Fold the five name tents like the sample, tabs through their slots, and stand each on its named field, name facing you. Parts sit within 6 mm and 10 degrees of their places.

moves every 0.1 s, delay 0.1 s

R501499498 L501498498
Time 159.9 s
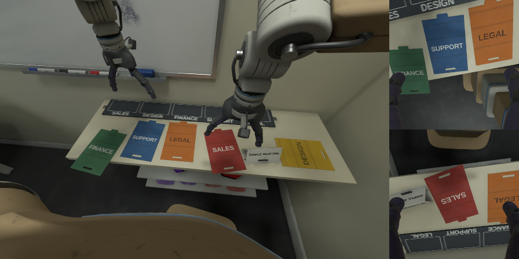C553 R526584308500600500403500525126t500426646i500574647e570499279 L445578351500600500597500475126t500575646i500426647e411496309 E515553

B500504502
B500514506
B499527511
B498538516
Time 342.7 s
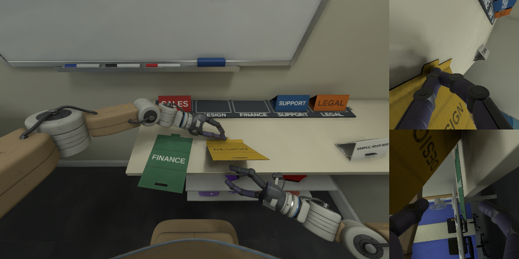C550 R528610294414508551500599485066t500458646i500541646e631568251 L527608338592540499538414534000t500485642i500475658e425559299 E500550

Lt500481484
R499499499500500500500
hold
R499501499501500500500 L499503499
R496515496503500500500 L501500500500499501500t500482484
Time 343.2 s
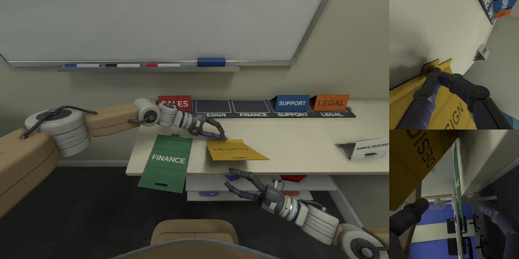C550 R528611293415507552500599486066t500458646i500541646e630570250 L527608338592540499538414534000t500485642i500475658e425559299 E500550

R492530493506499500500 L504496501500498501500t500481483
R489536494508499500500e476531504 L504494498t500482484i500507499
R487537496508500500500e472533503 L502492495t500484486i500508500
R486537499505501500500 L499491493t500484486i500508500
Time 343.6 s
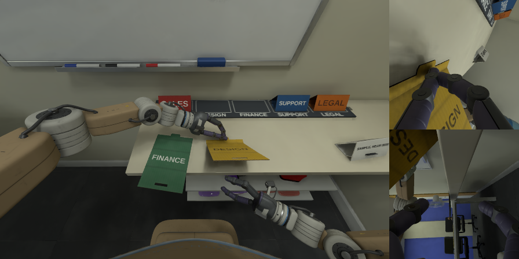C550 R525622291414503551500600494066t500458646i500541646e623579251 L529606338591541501538414535000t500483640i500471658e425559299 E500550

R488535501503501499500 L497492491t500484487i500507500
R493522502 L491494487t500486488i500511499
R497507500 L483496484t500486489
L476499485500500498500
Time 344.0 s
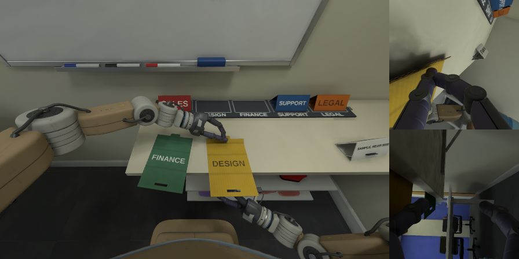C550 R521636292414499551499600500066t500458646i500541646e612590250 L527604334591541501538414535000t500480639i500468658e420558299 E500550

L473502487500500497500i500510500
L476505490i500511499
R500497498t500498500i500502500 L480507492500501498500t500489490i500511499
R500484489498500500500 L488509495t500490491i500514498
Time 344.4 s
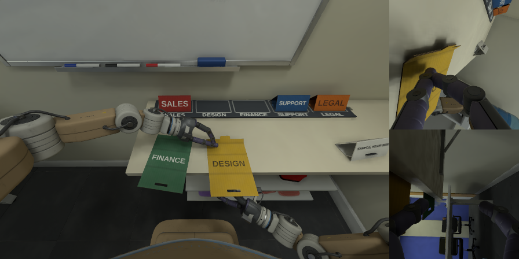C550 R521636292414500552500600500066t500458646i500541646e613590250 L517605329592539502536413535000t500478639i500467658e408560296 E500550

R500469481495500500500 L495510497t500488489
R500457487491500500500 L499507498500500500500t500491492i500512499
R499452499488500500500 Lt500490491i500512499
R499450509486499500500 Lt500491492i500516498
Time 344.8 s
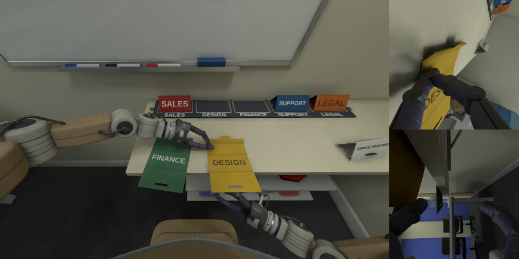C550 R521625287415505552501600492069t500457646i500542646e621583250 L514607328593537501534413534000t500478639i500472657e406562295 E500550

R499451515484499501500e520464513 Lt500490491i500515499
R499455521483500500500e516465516 Lt500489490i500515499
R499462527483501499500t500499500e511468517 Lt500487488i500510500
R499468534483502499500e506469521 Li500509500
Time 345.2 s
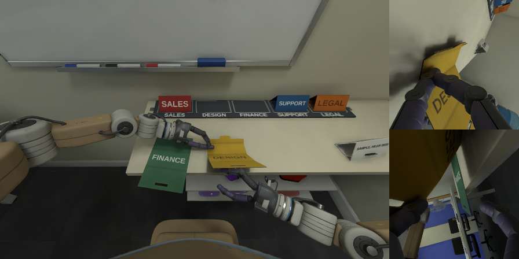C550 R521605293415517550501595469069t500457646i500543646e629568254 L514608328593537501534413535000t500480640i500474657e406562295 E500550

R499476538483503499500t500498500
R499485543484506497500 L500504499t500488489i500507500
R499493545486508494500 Lt500487488i500506500
R498500544488509493500 Lt500485487
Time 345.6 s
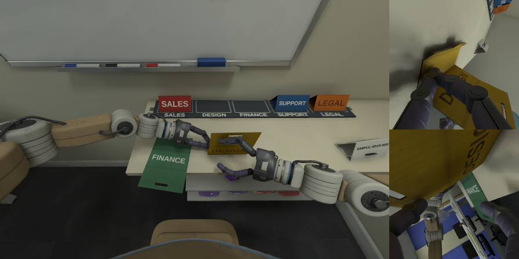C550 R520596310418532548501584446070t500456646i500543646e630557264 L514607328593537501534413535000t500482641i500473658e406562294 E500550

R498506541490509493500 Lt500486487i500508499
R498507527488507493500 Lt500484486i500510499
R498504515485505494500e486478525 Lt500482485i500508499
R499503508484505494500e485476523 Lt500479482i500504500
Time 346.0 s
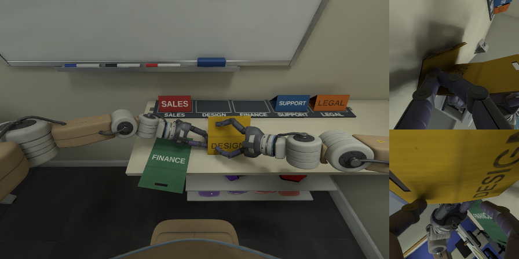C550 R520598326428547550501574432070t500456646i500543646e624550276 L514608328593537501534413535000t500484641i500475658e406562294 E500550

R499504506483505494500e483478522 Li500503500
R499504506482504494500t500500501 Lt500472484i500503500
R499505504483503494500 Lt500472482i500505500
R499505503483503493500 Lt500480479
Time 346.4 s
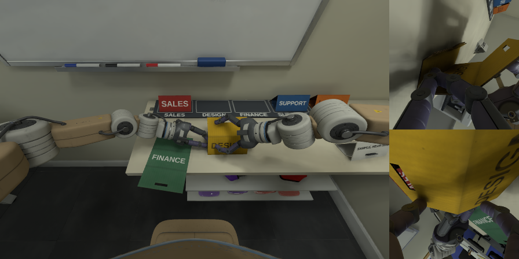C550 R520600330435564541501555417070t500456646i500543646e617541285 L515607328593536501533412535000t500481642i500472658e406562294 E500550

R499505502482502493500t500499500i500499500 Lt500482477i500511499
R499505502482502494500t500504499i500492500 Lt500485480
R499506502482502494500t500510499i500485499 Lt500486483i500510500
R499506501482501494500t500516498i500478496 Lt500485484i500510500
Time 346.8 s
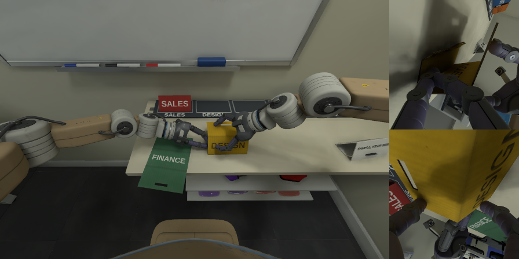C550 R520603331443578526502532405068t500456646i500541646e609535292 L515607328593536501533412535000t500479640i500472658e406562294 E500550

R499505500484501495500t500517497i500478495 Lt500484484i500511500
R500503500490501497500t500500501i500504500 Lt500483483i500507500
R500501500t500494501i500508501 Lt500481481i500505500
Rt500492502i500509502 Lt500483483
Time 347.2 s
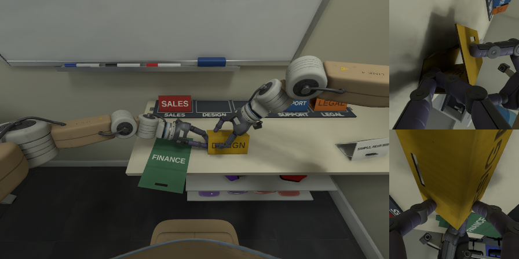C550 R520605331449585508501510401046t500468645i500531645e601532296 L514607328593536502533412535000t500481640i500474658e406563294 E500550

Rt500495500i500505501 Lt500481481
Rt500497500i500501500
Ri500499500
R500502497
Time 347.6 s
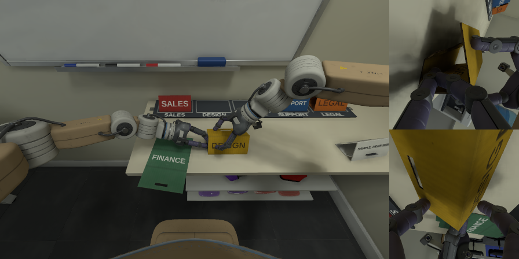C550 R520605331449586508501510401063t500460646i500539647e601532296 L514607328593536502533412534000t500481640i500474658e406563294 E500550

R500504495t500501500i500499500
R500505494 Lt500481481i500508500
R500505495t500499500 Lt500475485i500507500
R500504496t500504500i500494499 Lt500481482i500506500
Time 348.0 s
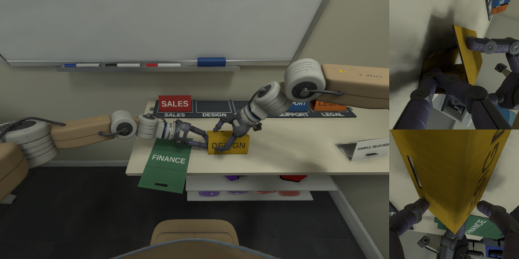C550 R520607329449586508501510401063t500459646i500538647e601533296 L514607328593536502533412534000t500481640i500473658e406563294 E500550

R500503497t500507500i500491499 Lt500482481i500506500
R500503497t500506499i500492499 Lt500485481i500507500
R500503496t500508499i500493499 Lt500482480i500506500
R500504495t500508499i500494499 Lt500481480
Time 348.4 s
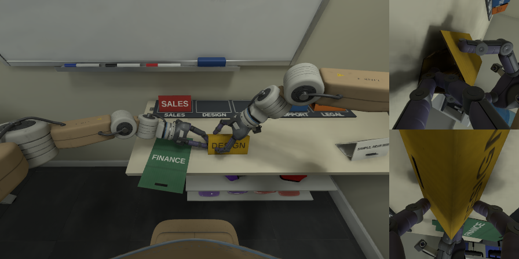C550 R520608329449586508501510401054t500461646i500532646e602534296 L514607328593536502533412534000t500480640i500473658e406563294 E500550

R500506495 Li500505500
R500504496i500495500 Lt500476485
Rt500507499 Lt500483482
Lt500481479
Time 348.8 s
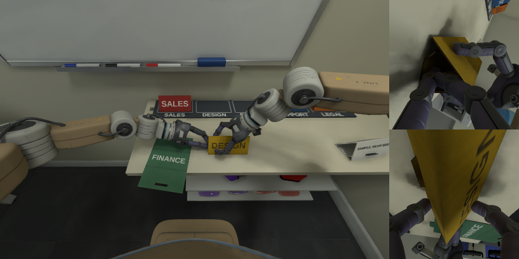C550 R520610327449585508501510401050t500463646i500530645e602536296 L514607328594535502533412534000t500480641i500472658e406563294 E500550

Lt500483479i500507500
L499504499i500506500
L493498499t500484483i500506500
L483491499t500483482
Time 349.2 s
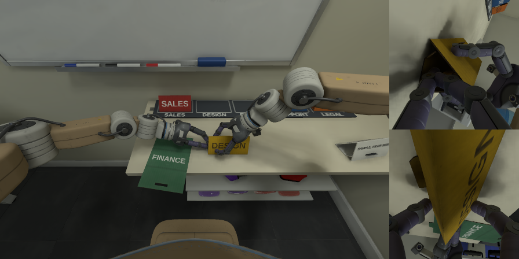C550 R520610327449586508501510400049t500464646i500529646e602536296 L514607328594535502532412534000t500480640i500473658e405563294 E500550

R500501499 L472485498t500478487i500506500
R500501499500500499500 L466478499t500485486i500506500e472480494
R500498502496500499500 L463469498t500488487
R500494508493500499500 L461462499t500493489i500511500
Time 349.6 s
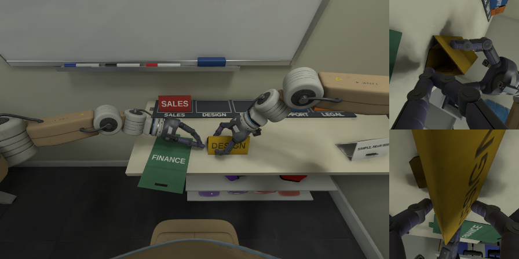C550 R520610327449586507501509400048t500465646i500530646e602536296 L503601328593537502534413535000t500476640i500464658e396557291 E500550

R500493520495500499500t500506500i500493499 L455471500500498500500
R500495530i500492499 L448485500500496501500
R499498535t500505500i500492499 L445491500500495501500t500491491i500509500
R500499536501500500500t500505500 L445492500500495500500i500509500
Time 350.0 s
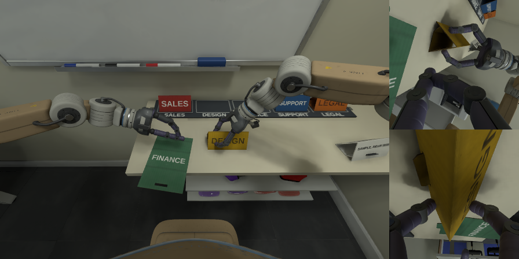C550 R520609335450587501502502400042t500469646i500527646e595534299 L484591328592538506534413536000t500478638i500466658e380549283 E500550

R501499535t500506499i500493499 L447493500499495500500t500491492
R501499533t500504499i500495499 L447494501499495501500i500509500
R500499520t500501500i500498500 L447493501500494501500t500488491
R501496507502500499500t500499500i500500499 L446493501500494501500t500487489
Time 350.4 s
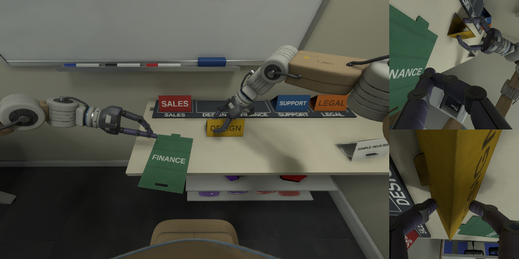C550 R520609350450586500502502400040t500470646i500527646e582533302 L460588328591539513531414539000t500479638i500466658e368545269 E500550

R501482499506495495500t500497500i500502500 L447493500500495501500t500490492
R501467498510489490500t500495500i500505500 L446492501500495501500t500489491i500509499
R501466496513486487500t500486500i500516501 L446492501500494500500t500491492
R502474495514484486500t500476500i500526501e490468496 L450493500500495500500t500490492i500510499
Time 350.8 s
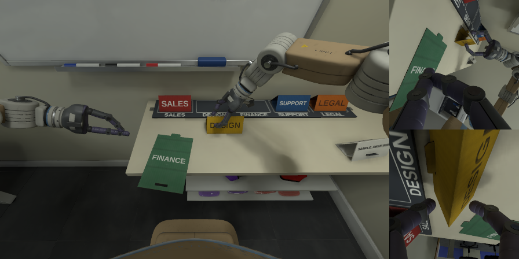C550 R520602353456590504511509401045t500467646i500529646e579526302 L436585329589540521529414542000t500477638i500465658e361541257 E500550

R505484495514483485500t500468500i500535500e489472495 L470496500500497501500i500512498
R506489495515483485500t500465496i500535497 Lt500493495
R506493494515484485500t500464487i500539487 Lt500492494i500513498
R506493493515484485500t500475487i500529487 Lt500494495i500512499
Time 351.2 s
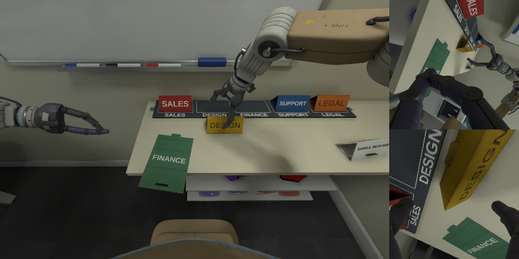C550 R522594351474595515538525411116t500431646i500564647e577514300 L422584330588541526527414543000t500475637i500467656e360539252 E500550

R505494493515483484500t500487492 Lt500494494i500511499
R505495493515483484500t500498498 Lt500492492i500513499
R505497494515483485500t500499499 Lt500494494i500510500
R506498494514484485500t500499500 L501498499
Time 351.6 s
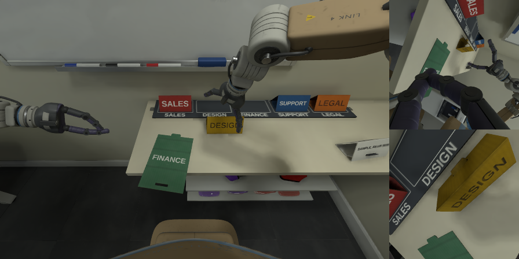C550 R524592349490594533565531431126t500408634i500592635e574506298 L422584330588541526527414543000t500475637i500467656e360539252 E500550

R506498494514484485500t500498499 Li500513499
R506499494515483485500 Li500511500
R505500494515484486500 Lt500493493i500511499
R506501494515484485500t500501500 Lt500492493i500512499
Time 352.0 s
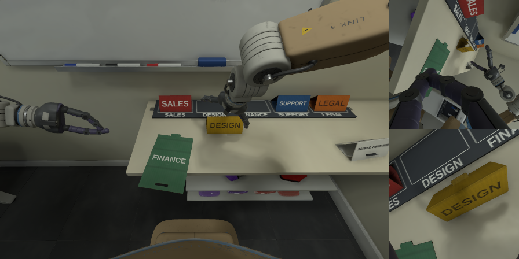C550 R527591348500586552586527457126t500406633i500593634e570502296 L422584330588541526527414543000t500475637i500467657e360539253 E500550

R506501494515484485500 Lt500494495i500512499
R506502494515483485500 Lt500493494i500512499
R506503495514483485500 Li500510499
R506503495514485486500e486513505 Lt500492493
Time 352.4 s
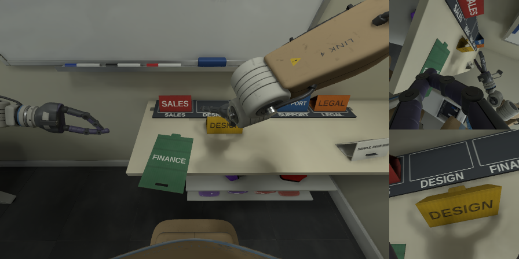C550 R529592346502572570598513485126t500407633i500593634e564502296 L422584330588541526527414543000t500475637i500468656e360539253 E500550

R504501496509491491500e492512505 Lt500493494i500512499
Re497507503 Lt500493493i500511500
Lt500492493
R500499499 Lt500494494
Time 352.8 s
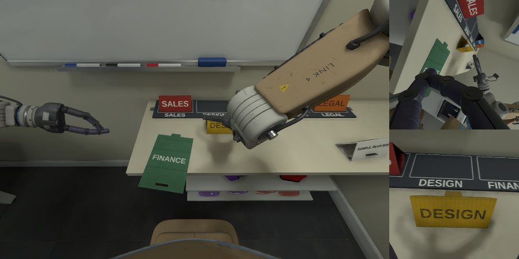C550 R530593346500562579600500500126t500407633i500593634e560505297 L422584330588541526527414543000t500475637i500467656e360539253 E500550

Li500512499
Lt500492493i500511499
Lt500492494i500511499
R502499498 Lt500492493
Lt500494495i500512499
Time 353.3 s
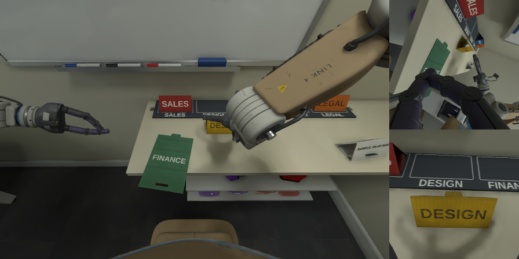C550 R530593346500562579600500500126t500407633i500593634e560505297 L422584330588541526527414543000t500474637i500467656e360539253 E500550

Lt500494494i500511499
Lt500493494
Lt500494495i500513498
R501504502 Lt500493495i500511499
R501513508500499500500 Lt500493494
R500519512e512526511 Lt500491491
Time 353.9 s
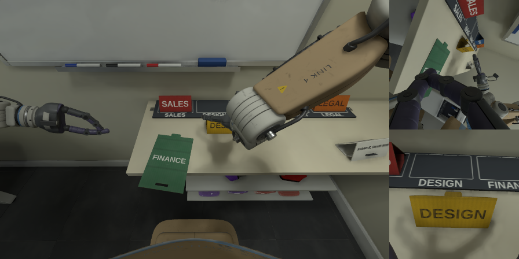C550 R530594346500562579600500500126t500407633i500593634e560506297 L422584330588541526527414543000t500474637i500467656e360539253 E500550

R501522514e515532512 Lt500494494
R501522513e515530509 Li500511500
R500520512501499501500e515530508
R501516509e512523505
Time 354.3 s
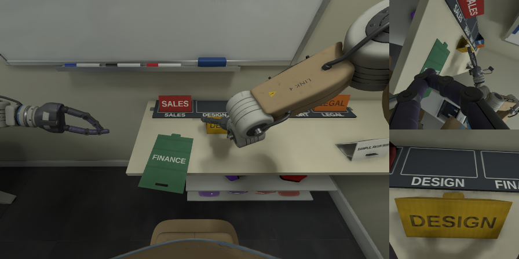C550 R530603352500562578600499500126t500407633i500593634e565518302 L422584330588541526527414543000t500474636i500466656e360539252 E500550

R502507504e506510502 Lt500493494
Re503504502 Lt500495495i500512499
R500498498 Lt500494495i500513498
Rt500511508i500489508 Lt500493495i500511499
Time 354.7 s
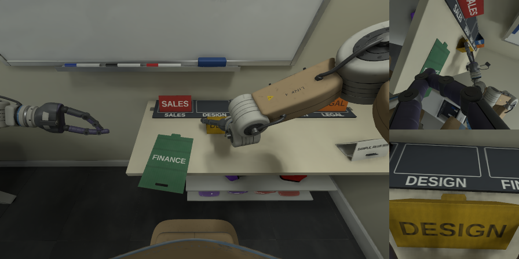C550 R530608355499561579600500501126t500407633i500593634e569524303 L422584330588541526527414543000t500474637i500466656e360539252 E500550

Lt500492494i500511499
Rt500511508i500489507 Lt500495495
Rt500501501i500497501 Lt500493493
Ri500493503 Lt500495495i500511500
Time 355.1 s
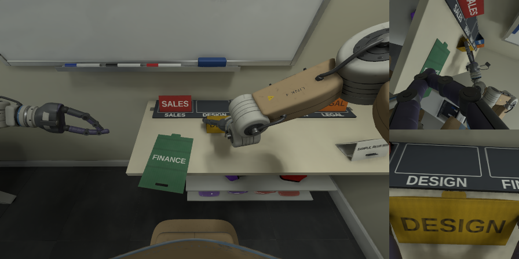C550 R530608355499561579600500501126t500416640i500586640e569524303 L422584330588541526527414543000t500473637i500466656e360539253 E500550

Rt500504501i500488505 Lt500495495
R497491500t500506503i500488506
R490478501t500509504i500488506
R484475507i500489505 Li500512499
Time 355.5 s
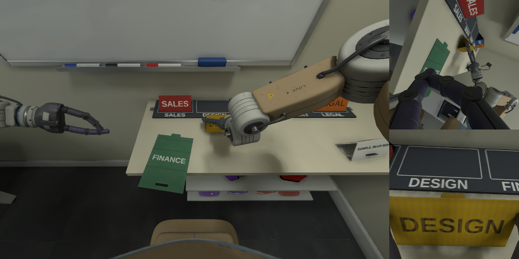C550 R529605355499561579600500501126t500415640i500582641e568523303 L422584330588541526527414543000t500474637i500466656e360539252 E500550

R480483516500501500500 Lt500493494i500513499
R484492525t500507503 Li500511499
R493497531 Li500511499
R500499536
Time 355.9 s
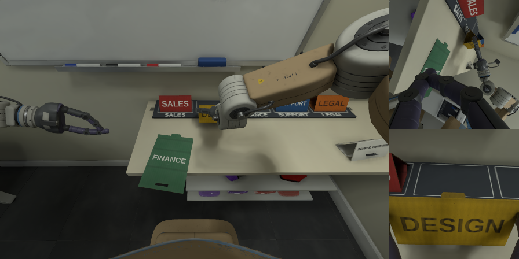C550 R522599364500562579600500500126t500416640i500582641e564520302 L422584330588541526527414543000t500474637i500467656e360539253 E500550

R502500536 Lt500495496
R501499528 Lt500493494i500511499
R501498513
Lt500494495
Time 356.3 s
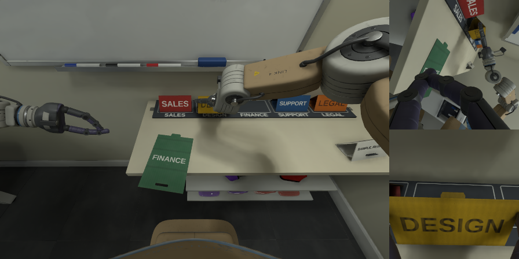C550 R521600377500562579600500500126t500416640i500582641e562523302 L422584330588541526527414543000t500474637i500467656e360539252 E500550

hold
Lt500495495
R501501504
R502505513e497513503 Li500511500
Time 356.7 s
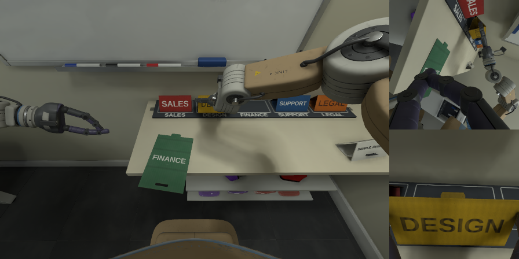C550 R522600378500562579600500500126t500416640i500582641e563523303 L422584330588541526527414543000t500474637i500467656e360539252 E500550

R503508518e498519502
R503510517
R502509511t500508504i500490504
R502507505
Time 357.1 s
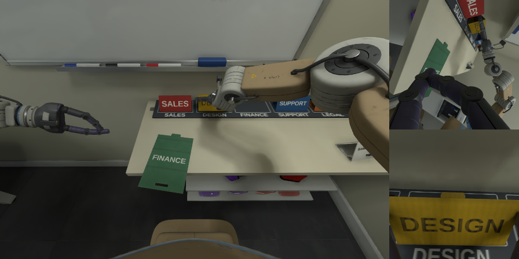C550 R522604385500562579600500500126t500416640i500582641e562529303 L422584330588541526527414543000t500475637i500467657e360539252 E500550

R501504500 Lt500492494i500512499
R501501498 Lt500490492i500511499
R501500498t500504502i500495503 Lt500493494
Rt500499500i500500501 Li500513498
